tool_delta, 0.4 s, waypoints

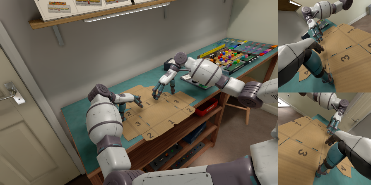R 103 603 835, -15 99 -7, -85 -17 -50, 119, tips 22 -14 152, 30 130 154, 6 130 155. L -115 603 689, 13 99 11, -77 17 -61, 119, tips 22 13 152, 30 -130 154, 6 -130 154. Base. Camera 1431, -6 56 83, 99 11 0

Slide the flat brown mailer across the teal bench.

R548519504499501500500t501501501i500500500m500500500 L545526498501501500500t502502499i500500500m500500500 B500500500
